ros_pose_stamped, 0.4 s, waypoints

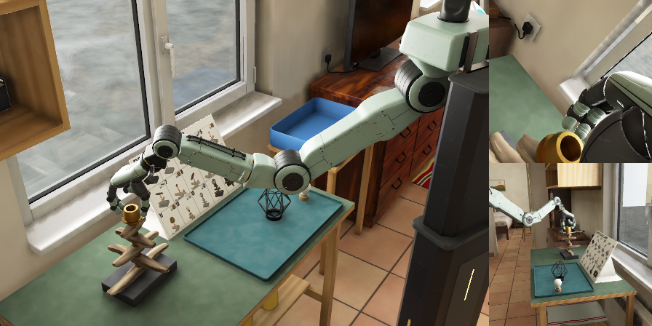R 468 668 270, 1 -1 -100, 76 65 0, 55, tips 19 19 149, 31 94 150, 8 92 150, -13 50 75. Base. Camera -765 1050 1196, 72 -45 -53, -53 -85 0
pose: {position: {x: 0.4685, y: 0.6678, z: 0.2705}, orientation: {x: 0.416, y: 0.909, z: -0.001, w: 0.003}}
gripper: {position: 0.0547}
thumb: {thumb_x: 0.0192, thumb_y: 0.0191, thumb_z: 0.1486}
index: {index_x: 0.0309, index_y: 0.0935, index_z: 0.1499}
middle: {middle_x: 0.0078, middle_y: 0.0923, middle_z: 0.1497}
ring: {ring_x: -0.0134, ring_y: 0.0497, ring_z: 0.0751}
base: {forward: 0.0000, left: 0.0000, turn_left: 0.000}

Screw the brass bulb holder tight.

pose: {position: {x: 0.4687, y: 0.6688, z: 0.2702}, orientation: {x: 0.132, y: 0.991, z: 0.000, w: -0.001}}
gripper: {position: 0.0542}
thumb: {thumb_x: 0.0191, thumb_y: 0.0194, thumb_z: 0.1486}
index: {index_x: 0.0307, index_y: 0.0927, index_z: 0.1496}
middle: {middle_x: 0.0078, middle_y: 0.0921, middle_z: 0.1497}
ring: {ring_x: -0.0134, ring_y: 0.0490, ring_z: 0.0791}
